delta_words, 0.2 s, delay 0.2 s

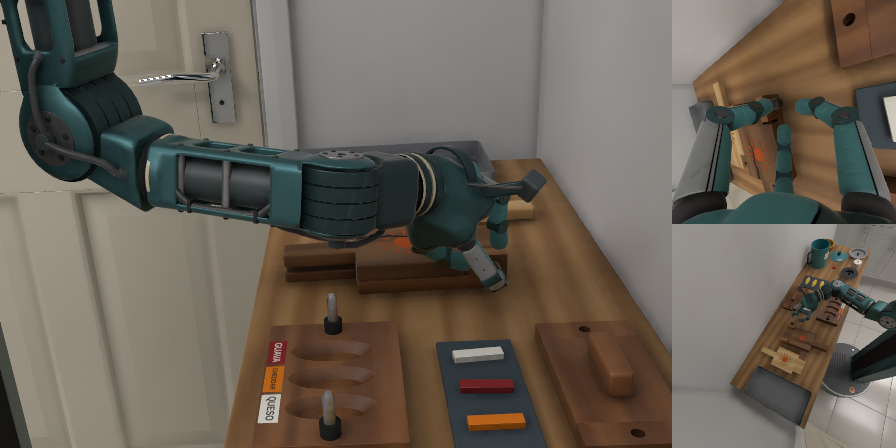R 136 388 774, 45 77 45, -62 63 -47, 32, tips 0 -25 153, 21 12 153, -21 12 153. Base. Camera 453, -2 40 91, 100 5 0

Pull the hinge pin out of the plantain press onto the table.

R left 1 down 5 open 1t500500500i500500500m500500500 B500500500
